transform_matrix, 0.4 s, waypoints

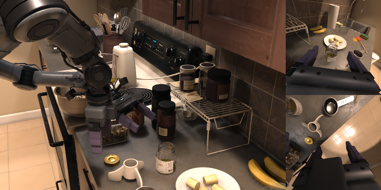R 435 -152 201, 0 0 -100, -54 -84 0, 78. L 617 -19 157, 52 -79 -34, -84 -55 0, 92. Base. Camera 259 -922 688, 34 85 -41, 93 -37 -1
right matrix: 0.844 -0.536 -0.001 0.435 -0.536 -0.844 0.002 -0.152 -0.002 -0.001 -1.000 0.201; gripper: 0.078
left matrix: 0.188 -0.835 0.517 0.617 -0.284 -0.550 -0.785 -0.019 0.940 0.001 -0.341 0.157; gripper: 0.092
base: 0.000 0.000 0.000

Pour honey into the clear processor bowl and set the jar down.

right matrix: 0.844 -0.536 -0.001 0.435 -0.536 -0.844 0.000 -0.153 -0.001 0.000 -1.000 0.201
left matrix: 0.189 -0.836 0.515 0.615 -0.283 -0.549 -0.787 -0.016 0.940 0.003 -0.340 0.166
